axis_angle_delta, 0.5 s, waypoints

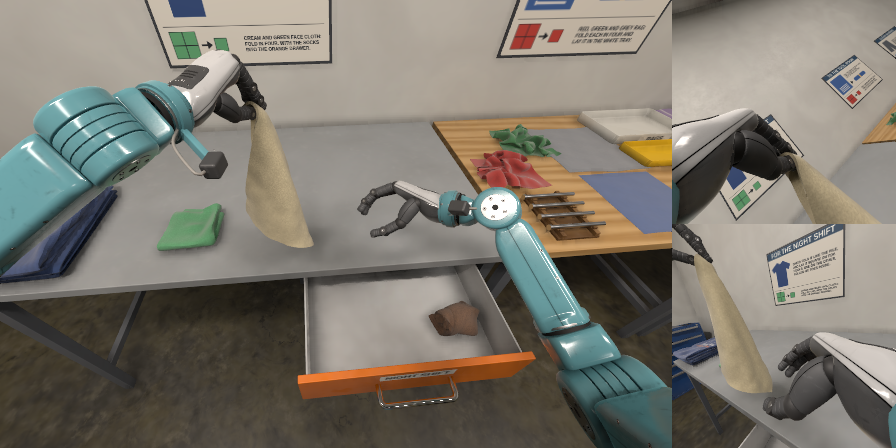R 531 -118 1003, -7 81 -58, 96 21 16, 45, tips 15 17 124, 21 77 125, 4 77 126. L 580 71 1218, 65 -35 -67, -61 28 -74, 0, tips 16 -39 124, 22 -51 126, 4 -44 124. Base. Head -6 46. Camera 134 -8 1408, 69 -7 -72, -10 -99 0

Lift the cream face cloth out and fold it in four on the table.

right position: 0.8 -0.1 0.0; rotation: 0.09 0.64 0.76 3.9; gripper: 4.6; thumb: 0.0 0.0 0.0; index: 0.0 0.1 0.0
left position: -1.2 -0.6 0.0; rotation: -0.01 0.14 -0.99 17.7; thumb: 0.5 -3.9 -2.2; index: -0.4 2.8 -1.5; middle: 0.2 1.1 -0.7
head: -0.1 0.1
